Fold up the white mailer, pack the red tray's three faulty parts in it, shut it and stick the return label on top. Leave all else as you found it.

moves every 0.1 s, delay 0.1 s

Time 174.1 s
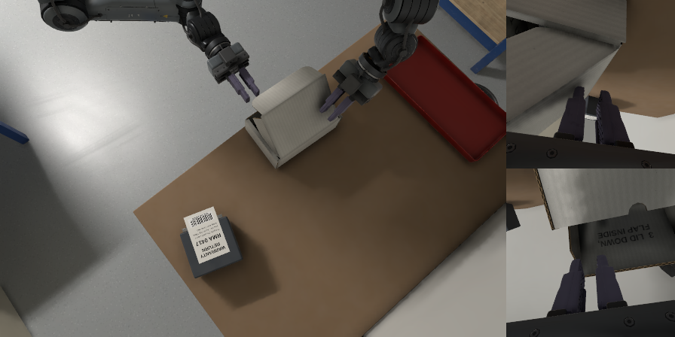C576 R502704343557507418582499557018e393680388 L545705331449574457565500424018e568620429

R538479509505499504500 L498505504
R531488504504500503500 L498505504
R520499499503500502500 L498505504
R511509497 L498506504
R505513496 L498506503
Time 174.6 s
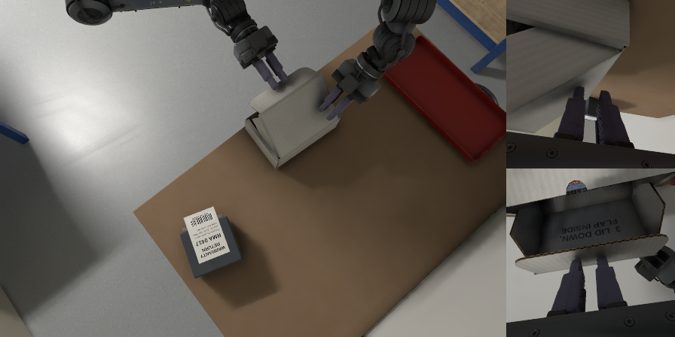C576 R518698346557517419582500558018e405680393 L545706332449574457565500424018e568620430

R503514496 L498506504
R503514496 L498507504500500499500
R502513496 L498507504
R502512497 L498508504
R502509497
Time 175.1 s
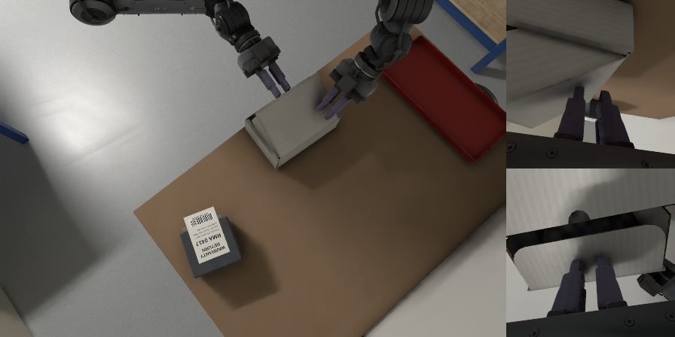C576 R520705344557517420582500558018e408680392 L544708333449574456565500424018e568621431

R501505498 L499506502
R501503498
hold
hold
R501501499 L499504502
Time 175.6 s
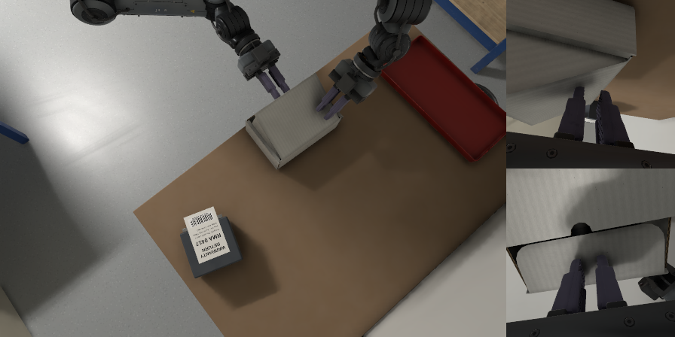C576 R520707344557517420582500558018e409680393 L544709333449574456565500424018e568622431

R501503499 L498506503
R501506500501500501500 L498507504
R500507501501499501500 L498508504
R499507502 L498509504
R497506505 L498510504
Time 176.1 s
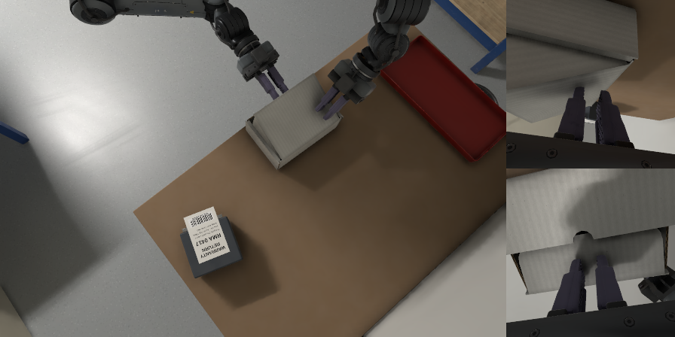C576 R519710345558518420581500559018e408680393 L544710333449574456565499424018e568622431

R490501514 L497512504
R484496523e487500508 L496514505
R482495524 L496513504
R487495518 L498512503
R494497509 L499510501500499500500
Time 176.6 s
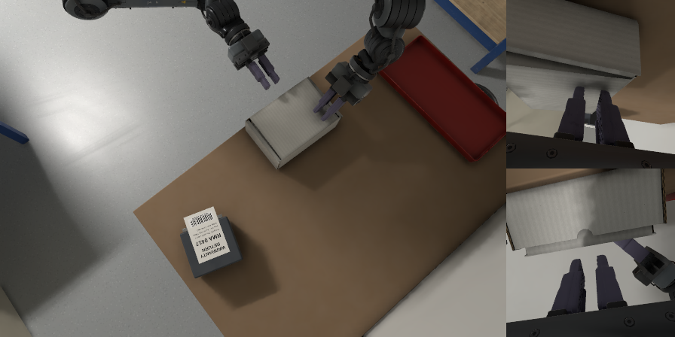C576 R513709354558518420581500559018e403680396 L543715334449574456565500424018e567625431

L499508501
R499500500
hold
hold
hold
R495500497498500503522 L498503502
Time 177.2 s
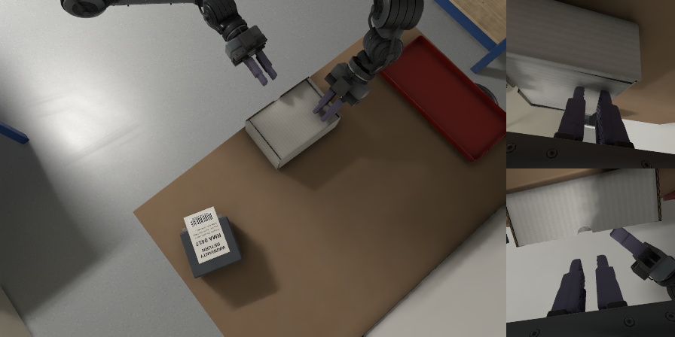C576 R512709355558518420581500559018e402680397 L543716334449574456565499424018e566626431

R490500492496500506500 L497499503501499500500
R483500486493500510500 L494494504501498500500e506494506
R478500481491501513500 L492489505
R476500477490501515500 L487489505500499500500
R476501476490500516500 L481492507
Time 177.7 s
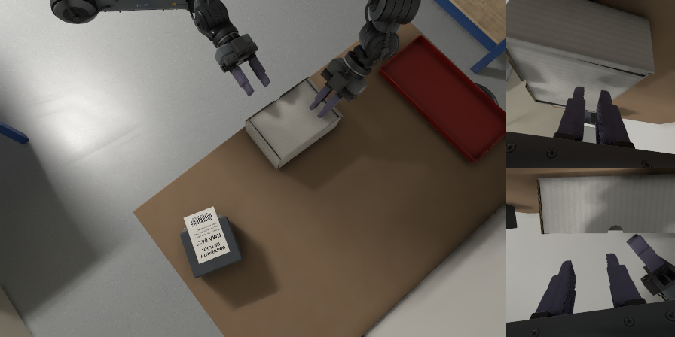C576 R504708348554518418580521557040e397680393 L540712336450574455567500426018e569624434

R475501476491500515500 L476496508
R476500476491501515500e484498493 L475497508
R477500476490501515500e485497495 L476497508
R478501477490501515500 L479500508
R480502477491501514500 L486504505
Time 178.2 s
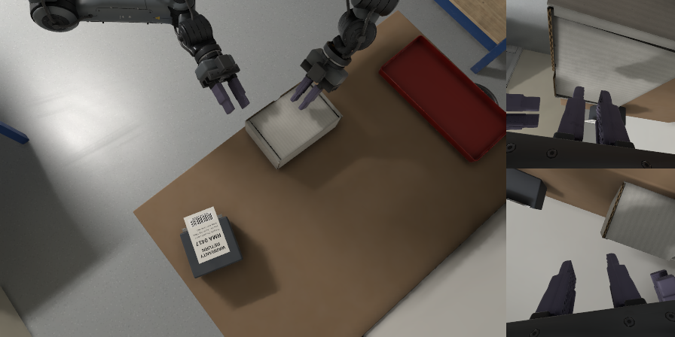C576 R491709335548518414569553549040e388679387 L528710340451575455567500426018e571624439

R482502477492500513500 L492508503
R484502477492500512500 L496510502
R485502479493501511500 L498511501
R489503482494501509500 L500509501
R492503486495500507500 L501506501
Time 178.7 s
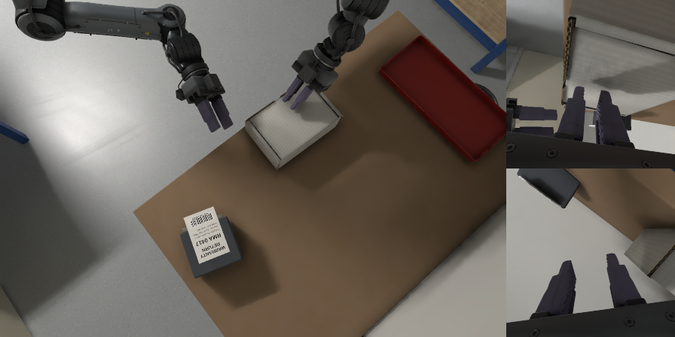C576 R481710323543515411554574539040e382677380 L524715342450574455567500426018e570627439

R494502489497500506500 L500504500
R494502490497500505500 L500503500
R495502490497500504500 L500503500
R495502490497500504500 L500504500
R495502490497500505500 L500505500
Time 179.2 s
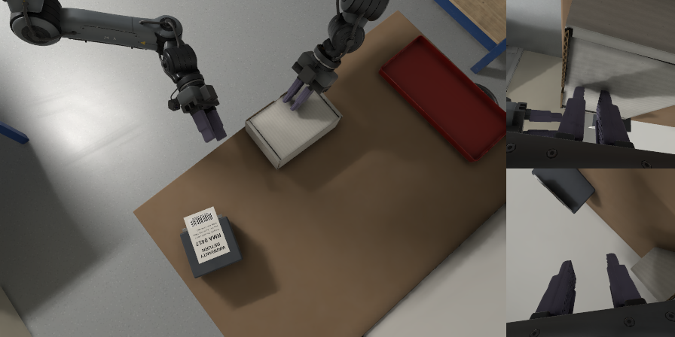C576 R478711316542514410546582534040e381676377 L524716342450574455567500426018e569628439

R495502490497500505500 L500506500
R495502490498501504500 L500507500
R495502490498501504500 L500508500
R494502490497500505500 L499509501501499500500
R493502487496500506500e498498489
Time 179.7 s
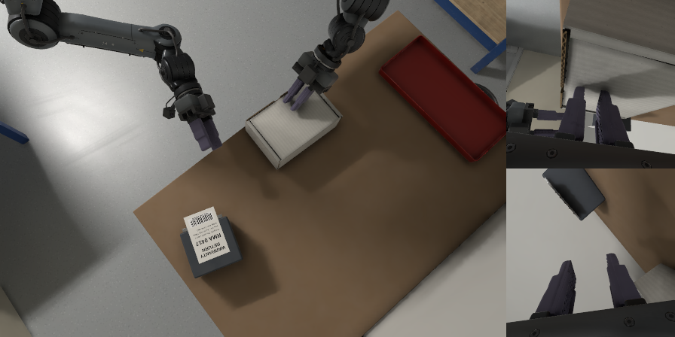C576 R476712311540513409539587530040e380676374 L524716342450574455567499426018e569629439

R490504477494500510500
R487506468491500514500 L501508501
R486506463490500515500 L505501501
R487507463491500515500 L509493501
R488506464491501515500 L513486501
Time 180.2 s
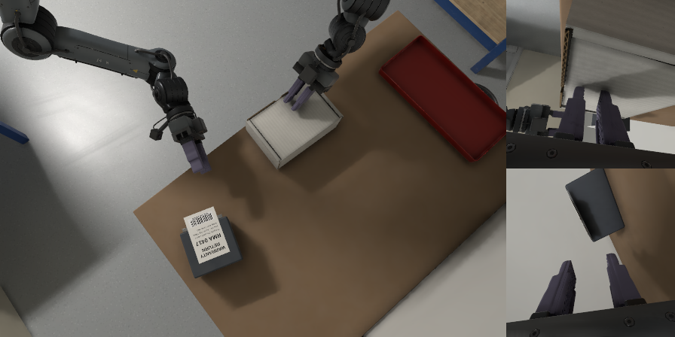C576 R469715295538508408518597516040e380674367 L525716342450574455567500426018e569629440

R490505467491501514500 L512482500
R492504475493500510500 L508486501e505489502
R494503484496500507500 L505492501e504491501
R497502493 L502496500
hold
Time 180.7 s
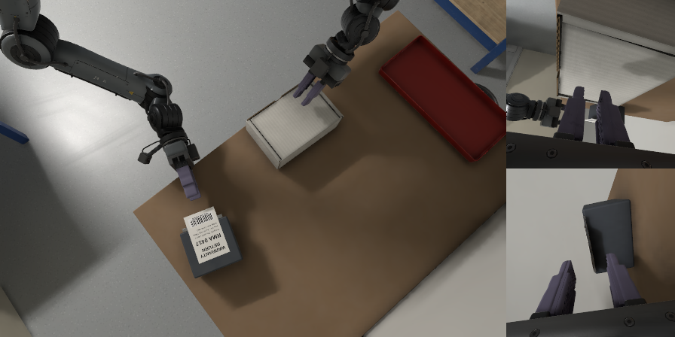C576 R465717282536503407498600503040e382672360 L530709342451574455568500426018e572623441

hold
L500500500
R501500499
R503500493
R506500485
R508500479
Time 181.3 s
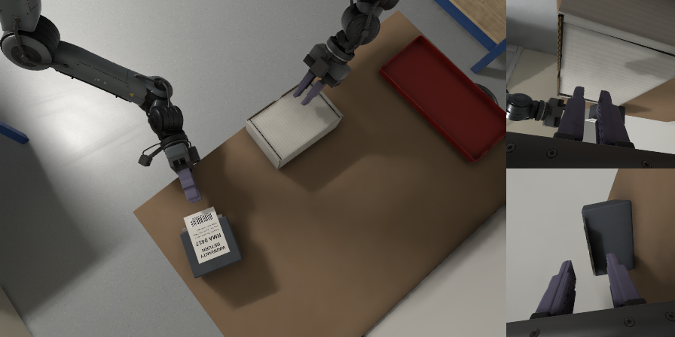C576 R466717279536504407499600503040e383672359 L530709342451574455567500426018e572623441

R509500478
R506500483
R503500491
R501500496
hold
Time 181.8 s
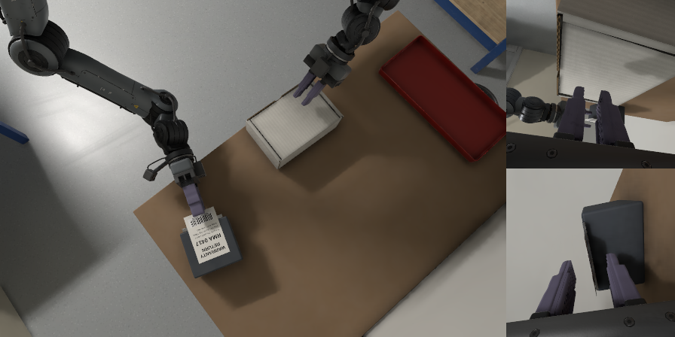C576 R469717271536504407499600503040e388672356 L530709342451574455567500426018e572623441

hold
hold
R500501501500500500460 L500500500500500500482
hold
R500500500
hold
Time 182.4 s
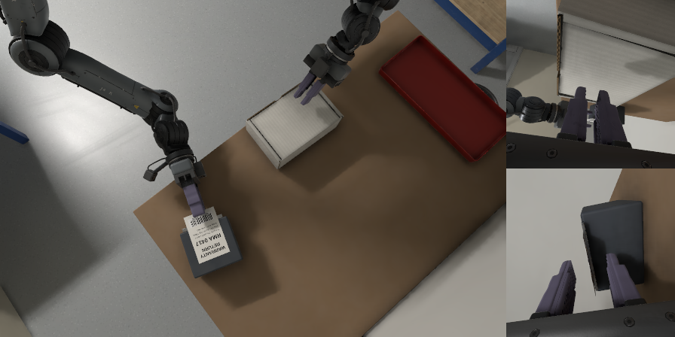C576 R469717271536504407499600503040e388672356 L530709342451574455567500426007e572623441

hold
hold
hold
hold
R500499501
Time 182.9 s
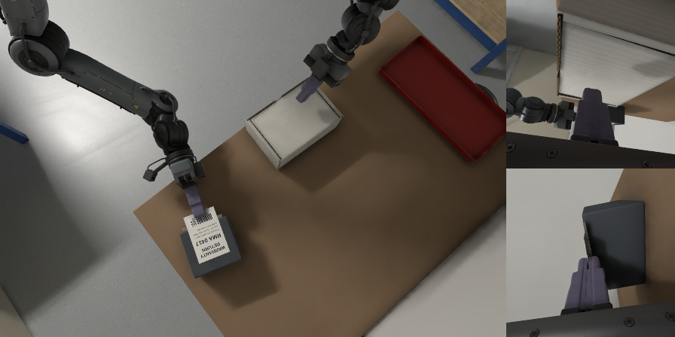C576 R469717271536503407499600503000e388672356 L530709342451574455567500426000e572623441

R500496501
R500489505
R501480510e486493495 L502500500
R506476518501499500500 L505499500
R514477525501498500500 L510497498501500499500
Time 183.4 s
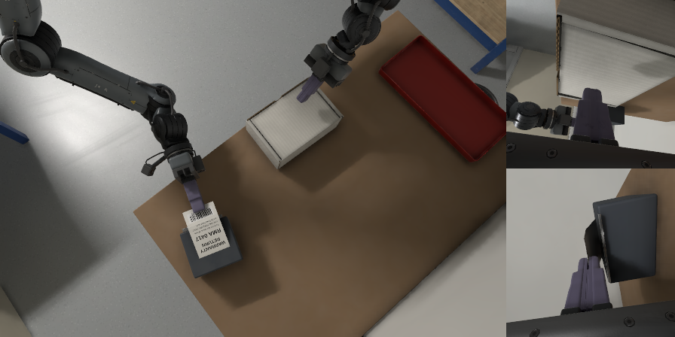C576 R470711274536504407499600504000e384671355 L531709342450574455567500426000e572623441

R523484534501496501500 L516495497501499498500
R529492540501495501500 L519494497502499498500
R533496543501495500500 L520495497502499498500
R535498544501495500500 L520494496502500498500
R534499544501495501500e519509514 L518495496
